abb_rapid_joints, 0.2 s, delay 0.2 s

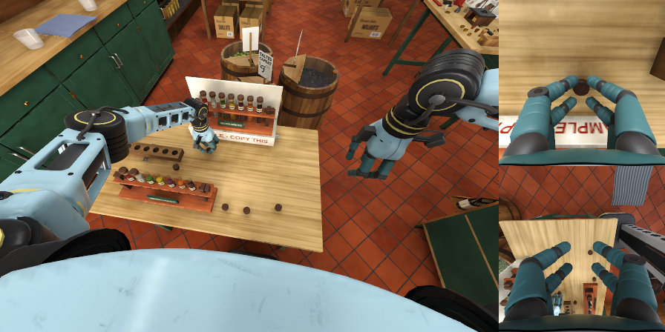R joints 119 63 -113 126 -78 85 61, 384 -221 312, 0 0 -100, -100 2 0, 30, tips 19 -23 131, 19 23 131, -19 23 131, -19 -23 131. L joints 71 31 -103 53 -90 62 113, 562 270 37, -1 0 -100, 1 100 0, 11, tips 18 15 131, 19 -13 131, -19 -16 131, -19 14 131. Torso joints 802. Base. Head 9 59. Camera 121 10 686, 50 8 -86, 16 -99 0
T_ROB_R: MoveAbsJ [119.2,63.2,-113.1,126.2,-78.0,85.2,60.8], vmax, fine, tool0;
T_ROB_R: g_MoveTo 30.1;
T_ROB_R: Set_thumb [18.5,-23.1,130.9];
T_ROB_R: Set_index [18.6,23.2,131.1];
T_ROB_R: Set_middle [-18.6,23.0,131.2];
T_ROB_R: Set_ring [-18.6,-22.8,131.0];
T_ROB_L: MoveAbsJ [70.6,30.7,-102.8,52.6,-90.0,62.1,113.5], vmax, fine, tool0;
T_ROB_L: g_MoveTo 11.1;
T_ROB_L: Set_thumb [18.4,14.6,130.9];
T_ROB_L: Set_index [18.6,-12.7,131.4];
T_ROB_L: Set_middle [-18.6,-15.7,130.8];
T_ROB_L: Set_ring [-18.6,14.1,131.3];
Set_torso [802.4];
Set_base [0.0,0.0,0.0];
Set_head [9.1,59.4];

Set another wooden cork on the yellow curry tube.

T_ROB_R: g_MoveTo 29.6;
T_ROB_R: Set_thumb [18.5,-22.9,130.9];
T_ROB_R: Set_index [18.6,23.6,131.3];
T_ROB_R: Set_middle [-18.6,22.4,130.4];
T_ROB_R: Set_ring [-18.6,-22.4,130.4];
T_ROB_L: MoveAbsJ [69.0,28.8,-102.8,49.4,-90.0,60.9,112.2], vmax, fine, tool0;
T_ROB_L: g_MoveTo 0.0;
T_ROB_L: Set_thumb [18.4,8.3,130.9];
T_ROB_L: Set_index [18.6,-4.9,131.4];
T_ROB_L: Set_middle [-18.6,-9.5,130.8];
T_ROB_L: Set_ring [-18.6,5.5,131.3];
Set_base [-0.1,-0.2,0.0];
Set_head [9.2,59.4];
